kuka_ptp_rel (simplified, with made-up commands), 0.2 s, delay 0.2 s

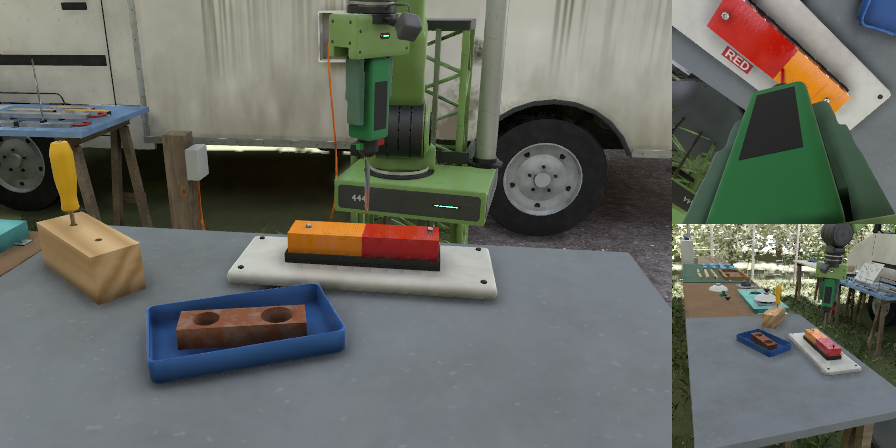R joints -9 17 114 -2 49 -55, 673 94 227, 0 -2 -100, 91 -42 1, 41. Torso joints 571. Base. Camera 1455 319 383, -88 -31 -35, -33 95 -1

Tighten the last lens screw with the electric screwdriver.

PTP_REL {A1 -2.96, A2 0.12, A3 -0.28, A4 -0.38, A5 0.01, A6 3.50}
GRIP(31.8)
